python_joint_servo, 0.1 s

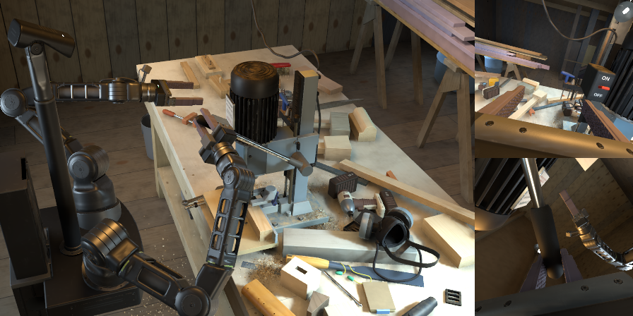R joints 56 89 126 114 -29 52 -94, 390 -25 524, -10 97 20, -53 11 -84, 27. L joints -31 -52 -17 146 -92 25 61, 450 284 436, 98 0 -18, 0 -100 0, 110. Torso joints 581. Camera 18 -1395 1357, 27 78 -57, 95 -32 1
right.servo_j([0.985, 1.561, 2.198, 1.981, -0.504, 0.909, -1.638])
right.gripper.move(0.027)
left.servo_j([-0.533, -0.909, -0.296, 2.550, -1.603, 0.436, 1.066])
left.gripper.move(0.110)
torso.move(0.581)

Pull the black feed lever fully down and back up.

right.servo_j([1.089, 1.701, 2.159, 2.143, -0.572, 0.967, -1.751])
right.gripper.move(0.000)
left.servo_j([-0.535, -0.904, -0.293, 2.543, -1.598, 0.438, 1.064])
torso.move(0.579)
